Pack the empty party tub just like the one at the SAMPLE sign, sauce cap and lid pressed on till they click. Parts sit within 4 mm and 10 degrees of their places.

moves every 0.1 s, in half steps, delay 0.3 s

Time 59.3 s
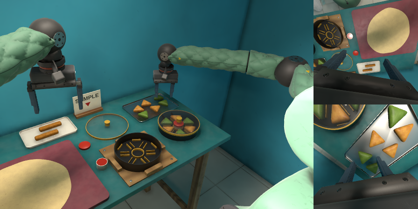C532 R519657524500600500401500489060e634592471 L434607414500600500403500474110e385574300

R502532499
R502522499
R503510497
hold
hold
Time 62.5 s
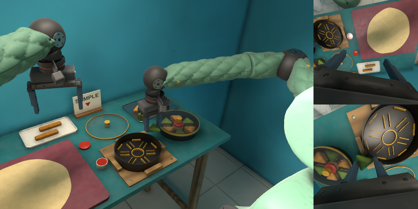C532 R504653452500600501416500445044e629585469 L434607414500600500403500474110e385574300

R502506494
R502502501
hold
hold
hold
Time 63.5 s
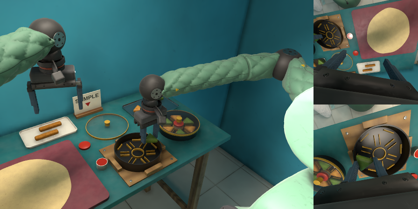C532 R502655441499600500420500440044e625585469 L434607414500600500403500474110e385574300

R502528499
R503522497
R503514497
R502510499
hold
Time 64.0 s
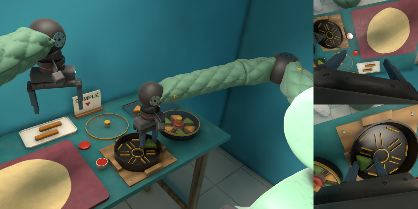C532 R501662441500600500421500439044e623589470 L434607414500600500403500474110e385574300

hold
hold
R501498498500500500504
hold
R502492499
R502484499
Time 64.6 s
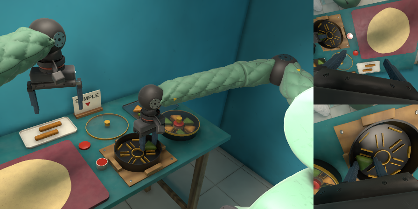C532 R501664441500600500421500439044e623591470 L434607414500600500403500474110e385574300

R501470496
R497454495
R500448515500506500500
R506456550500516500500e509484498
R515474582500526500500e521490500
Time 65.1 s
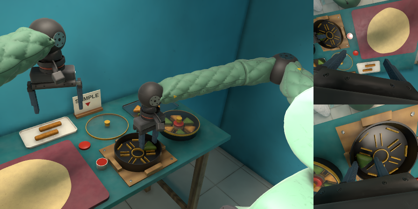C532 R501660441500600500421500439048e623590470 L434607414500600500403500474110e385574300

R518490599500530500500
R520496608500530500500
R517498610500530500500
R519498610502532501500
R519500610502532501500
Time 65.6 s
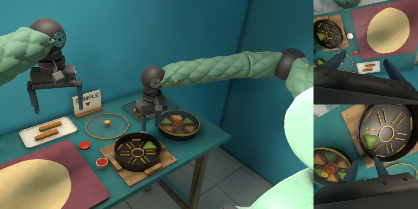C532 R503653459500600500411500455048e628585469 L434607414500600500403500474110e385574300

R518500606502530501500e498510501
R519500610502530501500e491510502
R517500610502530501500e485512502
R518500608500530500500e479516502
R518500608500530500500
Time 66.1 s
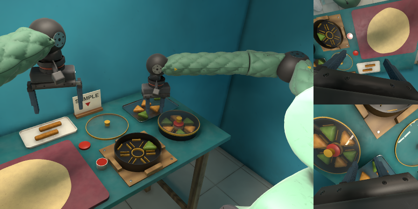C532 R507654488500600500402500482048e632587470 L434607414500600500403500474110e385574300

R518498608502530501500
R516498605502530501500
R518498606502530501500
R517498595502528501500
R512498571502522501500
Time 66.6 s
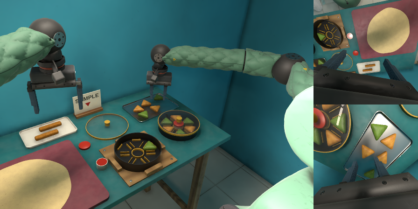C532 R512654517500600499400500510048e630590470 L434607414500600500403500474110e385574300

R508500542502512501500
R504504516
R502506501
hold
hold
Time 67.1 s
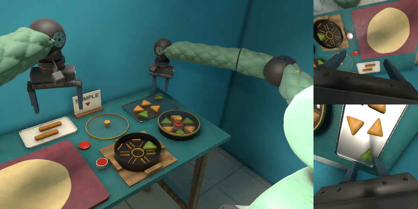C532 R515655537500600499404500528048e623592470 L434607414500600500403500474110e385574300

hold
R501498498
hold
R501498498
R501498498
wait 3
R503504497500500500512
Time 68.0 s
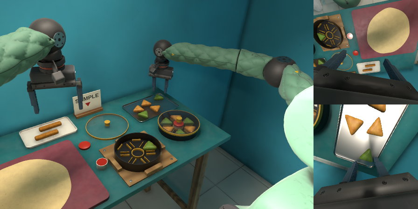C532 R514657537500600500404500528048e623593470 L434607414500600500403500474110e385574300

R502514494
R501526496
R502532499
R502530499
R502520499
R503510497
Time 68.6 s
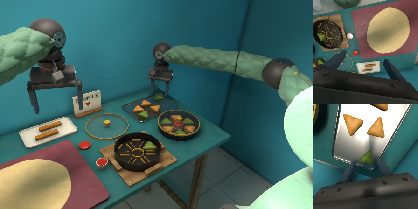C532 R514661536500600500404500528060e623595470 L434607414500600500403500474110e385574300

hold
R502496499
hold
R502496499500500500482
hold
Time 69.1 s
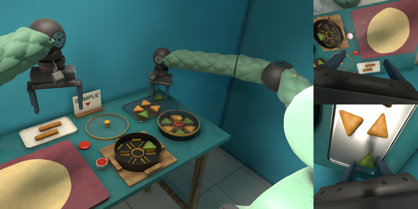C532 R514665536500600500404500528060e623598471 L434607414500600500403500474110e385574300

hold
hold
R502494499
R502476499
R500454494e482484497
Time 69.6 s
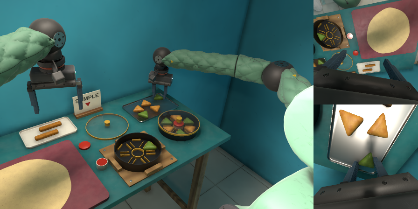C532 R514665536500600500404500528045e623597471 L434607414500600500403500474110e385574300

R494436477e485468495
R488434457500502500500e487468496
R478450429500504500500e495480496
R470476407500504500500
R469494396500504500500
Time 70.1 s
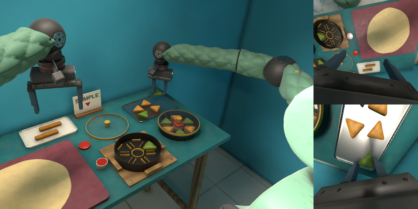C532 R513656533500600500404500528044e623592470 L434607414500600500403500474110e385574300

R467498394
R469500396498504499500
R467500396
R465498393499504502500
R467498396e470496497
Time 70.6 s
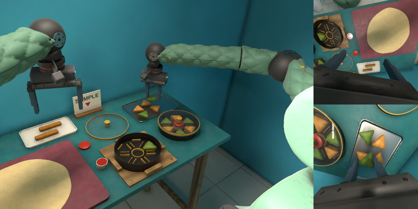C532 R505652509500600501405500531044e626587470 L434607414500600500403500474110e385574300

R465498395500502500500e464494495
R465498393498504499500e459500496
R465498393e457500496
R467500396
R467500396500502500500
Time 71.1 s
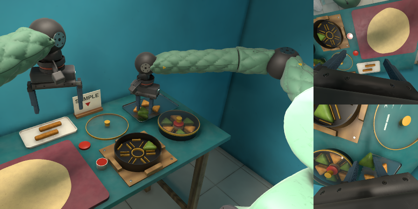C532 R495652481500600501406500534044e622584469 L434607414500600500403500474110e385574300

R469498396500504500500
R467498396499504502500
R469498401499504502500
R476498422
R484498443e463498491
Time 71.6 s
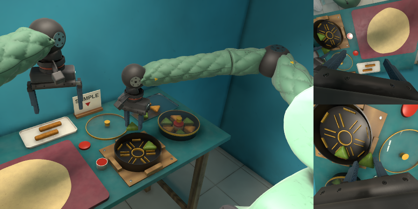C532 R486653453500600501407500537044e612582467 L434607414500600500403500474110e385574300

R492502470
R499506489
hold
R502502499
R502498499
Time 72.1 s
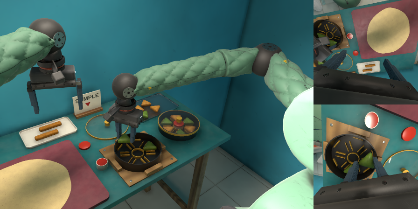C532 R480653438500600501408500538044e603580465 L434607414500600500403500474110e385574300

hold
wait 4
R504496499
hold
hold
hold
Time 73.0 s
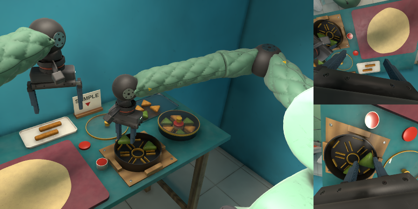C532 R480654438500600500408500538044e603580465 L434607414500600500403500474110e385574300

R502504501
R502514501
R502524499
R502528499
R502528499
R502522499
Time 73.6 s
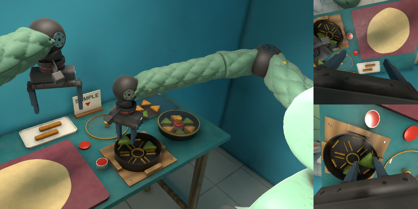C532 R481656439500600500408500538044e603581465 L434607414500600500403500474110e385574300

R502516499
R502508499
R502504499
hold
hold
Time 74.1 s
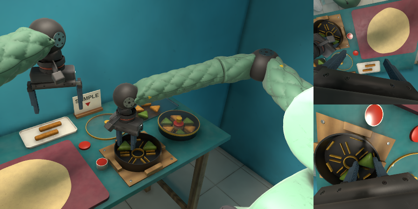C532 R481663439500600500408500538044e603585466 L434607414500600500403500474110e385574300

hold
R502496499500500500504
hold
R502492499
R502486499
R503470497
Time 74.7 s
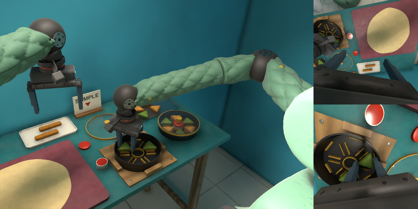C532 R481664439500600500408500538048e603586466 L434607414500600500403500474110e385574300

R507452496
R513446512500508500500
R523458540500520500500
R532476568500528500500
R537490586500532500500
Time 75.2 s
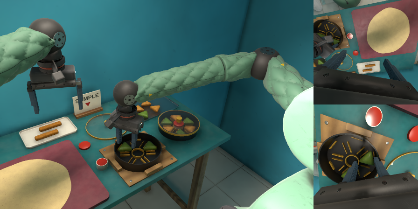C532 R481658438500600500408500538048e603583466 L434607414500600500403500474110e385574300

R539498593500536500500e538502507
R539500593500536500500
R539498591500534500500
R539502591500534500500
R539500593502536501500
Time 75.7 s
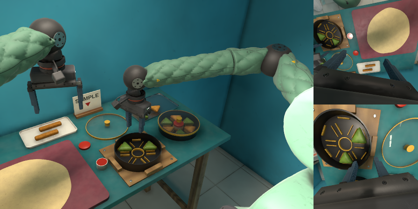C532 R489653456500600500420500560048e614580467 L434607414500600500403500474110e385574300

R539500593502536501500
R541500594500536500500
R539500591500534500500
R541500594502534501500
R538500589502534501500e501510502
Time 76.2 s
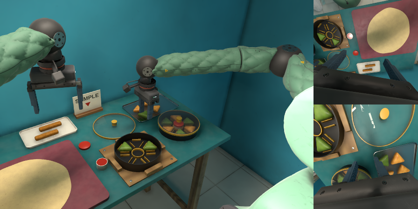C532 R499654481500600500444500583048e624582469 L434607414500600500403500474110e385574300

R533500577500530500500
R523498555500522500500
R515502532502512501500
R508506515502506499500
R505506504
